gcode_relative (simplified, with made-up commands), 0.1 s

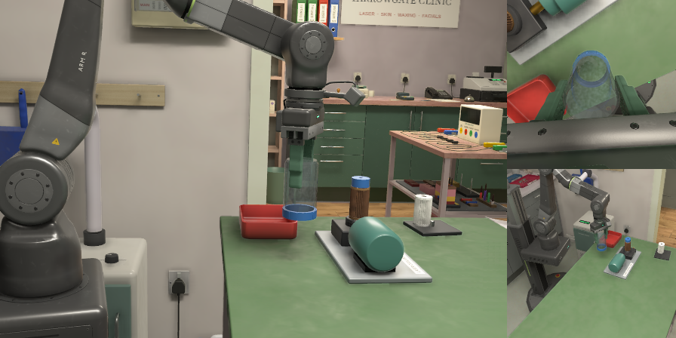R 499 -110 152, 0 0 -100, -59 -81 0, 58. Camera 136 -1023 352, 29 94 -19, 96 -28 3

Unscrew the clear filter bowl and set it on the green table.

G91 G1 X-0.4 Y0.0 Z-15.7 A0.0 B0.0 C0.0 S51.7
